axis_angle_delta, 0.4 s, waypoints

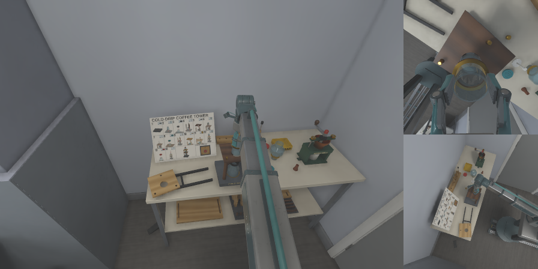R 721 -111 289, 0 0 -100, 65 -76 0, 55. Camera 40 160 921, 76 -9 -64, -11 -99 0

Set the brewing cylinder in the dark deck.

position: 0.0 0.0 -1.0; gripper: 4.5
